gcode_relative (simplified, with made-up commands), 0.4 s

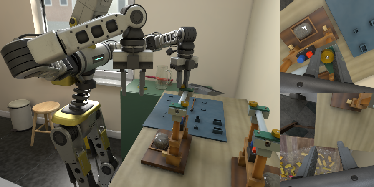R 400 -331 333, 1 0 -100, 94 35 1, 41. L 522 -25 275, 0 0 -100, 71 70 0, 24. Base. Camera 583 -865 532, -27 90 -34, 96 29 2

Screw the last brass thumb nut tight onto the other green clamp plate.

T2 G91 G1 X-0.2 Y-0.3 Z-0.1 A-0.2 B-0.3 C5.8 S36.2
